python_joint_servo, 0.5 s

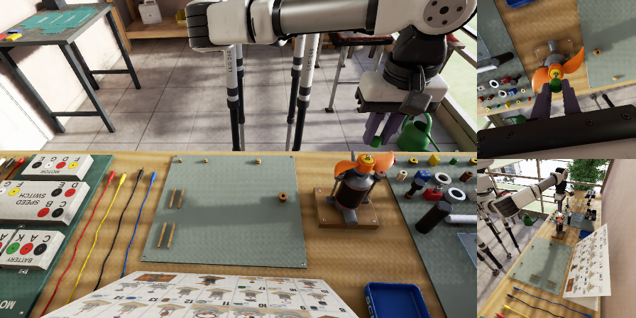R joints 28 108 -78 93 -71 100 -109, 714 187 253, 0 0 -100, -3 -100 0, 19. Torso joints 606. Base. Camera 1071 -28 582, -67 -9 -74, -7 100 -6
arm.servo_j([0.490, 1.891, -1.362, 1.628, -1.236, 1.750, -1.910])
arm.gripper.move(0.019)
torso.move(0.606)
base.move(0.000, 0.000, 0.000)

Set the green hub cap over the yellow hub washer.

arm.servo_j([0.499, 1.856, -1.393, 1.663, -1.269, 1.713, -1.901])
arm.gripper.move(0.009)
